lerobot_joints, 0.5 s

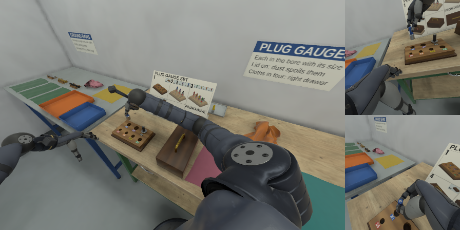R joints 49 33 -39 100 24 -84 88, 660 -193 1033, 32 40 -86, 77 -64 -1, 3, tips 16 34 124, 16 58 125, 7 45 62, -10 43 56, -22 42 51. L joints 69 24 -70 61 99 -59 -20, 638 48 944, -24 -23 -94, -62 78 -3, 96, tips 15 12 123, 21 -106 124, 4 -106 125, -13 -107 122, -28 -104 102. Torso joints 733. Base. Head -41 41. Camera 114 -56 1452, 56 -50 -66, -66 -75 0
{"right_j1.pos": 49.3, "right_j2.pos": 33.1, "right_j3.pos": -38.8, "right_j4.pos": 100.5, "right_j5.pos": 24.5, "right_j6.pos": -84.4, "right_j7.pos": 87.8, "right_grip.pos": 3, "right_thumb_x.pos": 15.6, "right_thumb_y.pos": 33.8, "right_thumb_z.pos": 124.3, "right_index_x.pos": 15.8, "right_index_y.pos": 58.0, "right_index_z.pos": 125.4, "right_middle_x.pos": 6.8, "right_middle_y.pos": 44.8, "right_middle_z.pos": 62.4, "right_ring_x.pos": -9.8, "right_ring_y.pos": 42.7, "right_ring_z.pos": 55.9, "right_little_x.pos": -21.9, "right_little_y.pos": 42.2, "right_little_z.pos": 50.7, "left_j1.pos": 69.0, "left_j2.pos": 23.5, "left_j3.pos": -70.3, "left_j4.pos": 60.6, "left_j5.pos": 98.8, "left_j6.pos": -58.8, "left_j7.pos": -20.1, "left_grip.pos": 100, "left_thumb_x.pos": 15.1, "left_thumb_y.pos": 12.0, "left_thumb_z.pos": 123.1, "left_index_x.pos": 21.1, "left_index_y.pos": -105.7, "left_index_z.pos": 124.2, "left_middle_x.pos": 4.0, "left_middle_y.pos": -106.2, "left_middle_z.pos": 125.3, "left_ring_x.pos": -12.5, "left_ring_y.pos": -106.9, "left_ring_z.pos": 121.5, "left_little_x.pos": -28.1, "left_little_y.pos": -104.4, "left_little_z.pos": 102.2, "t1.pos": 733.1, "forward.pos": 0.0, "left.pos": 0.0, "turn_left.pos": 0.0, "pan.pos": -41.3, "tilt.pos": 41.4}

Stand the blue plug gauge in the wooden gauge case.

{"right_j1.pos": 46.3, "right_j2.pos": 31.6, "right_j3.pos": -40.1, "right_j4.pos": 97.9, "right_j5.pos": 21.0, "right_j6.pos": -80.0, "right_j7.pos": 88.8, "right_grip.pos": 0, "right_thumb_x.pos": 17.9, "right_thumb_y.pos": 48.7, "right_thumb_z.pos": 119.3, "right_index_x.pos": 18.2, "right_index_y.pos": 43.3, "right_index_z.pos": 119.8, "right_middle_x.pos": 6.8, "right_middle_y.pos": 44.8, "right_middle_z.pos": 62.3, "right_ring_x.pos": -10.0, "right_ring_y.pos": 42.1, "right_ring_z.pos": 55.7, "right_little_x.pos": -21.6, "right_little_y.pos": 42.3, "right_little_z.pos": 50.6, "left_j1.pos": 69.0, "left_j2.pos": 23.5, "left_j3.pos": -70.3, "left_j4.pos": 60.7, "left_j5.pos": 98.8, "left_j6.pos": -58.8, "left_j7.pos": -20.1, "left_grip.pos": 100, "left_thumb_x.pos": 15.1, "left_thumb_y.pos": 12.0, "left_thumb_z.pos": 123.1, "left_index_x.pos": 21.1, "left_index_y.pos": -105.7, "left_index_z.pos": 124.2, "left_middle_x.pos": 4.0, "left_middle_y.pos": -106.2, "left_middle_z.pos": 125.3, "left_ring_x.pos": -12.5, "left_ring_y.pos": -106.9, "left_ring_z.pos": 121.5, "left_little_x.pos": -28.1, "left_little_y.pos": -104.4, "left_little_z.pos": 102.2, "t1.pos": 733.1, "forward.pos": 0.1, "left.pos": 0.0, "turn_left.pos": 0.0, "pan.pos": -41.3, "tilt.pos": 41.4}
